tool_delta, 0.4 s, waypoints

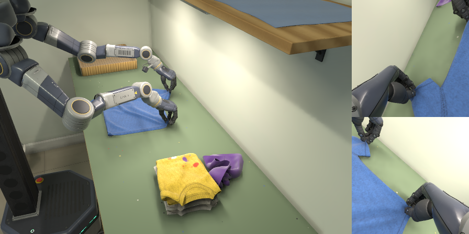R -25 754 1093, 7 100 3, 90 -7 43, 0, tips 15 37 125, 22 50 126, 3 49 125, -13 47 122, -28 49 110. L -24 745 1378, 10 99 9, -96 7 28, 0, tips 14 -38 125, 21 -51 125, 3 -49 126, -13 -47 122, -28 -49 109. Base. Camera 1563, 1 56 83, 100 -1 0

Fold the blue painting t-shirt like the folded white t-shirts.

R500499492496500500500t502517494i498491497m501497498r500500500l500501500 L499502486504502496500t503483494i499508497m501506497r500499500l500500500 B500500500
